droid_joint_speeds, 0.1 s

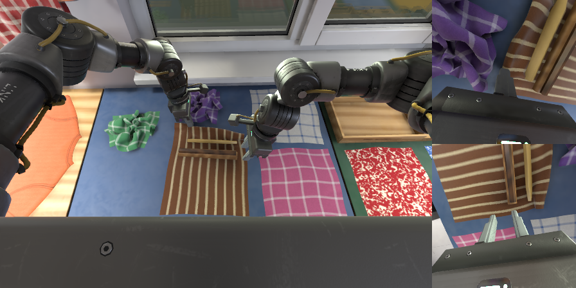R joints 72 26 -94 115 -71 -18 83, 409 -95 874, 0 24 -97, 100 3 0, 33. L joints 83 7 -126 65 -48 19 66, 558 96 809, -13 -18 -98, -99 -2 14, 0. Torso joints 798. Base. Head 0 62. Camera 114 0 1475, 47 0 -88, 0 -100 0

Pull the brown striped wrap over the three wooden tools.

[0.00, 0.00, 0.00, 0.01, 0.00, 0.00, 0.01, 0.70, 0.00, 0.01, 0.00, 0.02, 0.00, -0.01, 0.01, 0.85, 0.000, 0.000, 0.000, 0.00, 0.00, 0.00]
